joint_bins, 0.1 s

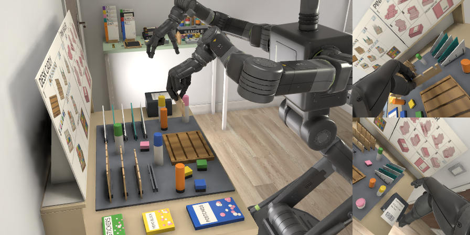R joints 97 69 -65 111 81 -83 31, 474 -313 279, 0 0 -100, 98 18 0, 96, tips 15 -12 123, 24 105 124, 6 106 125, -10 40 66, -21 39 60. L joints 102 24 -85 113 56 -95 85, 485 29 224, 11 4 -99, -99 0 -11, 0, tips 15 -39 124, 24 -53 125, 6 -53 125, -10 -43 56, -22 -42 50. Torso joints 256. Base. Camera 693 1106 676, -17 -88 -44, -98 19 -2

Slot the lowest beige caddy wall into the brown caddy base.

129 128 128 128 128 127 128 255 128 128 128 128 128 128 128 128 128 128 128 128 128 128 128 125 127 121 130 123 131 134 0 128 128 128 128 128 128 128 128 128 128 128 128 128 128 128 127 128 128 128
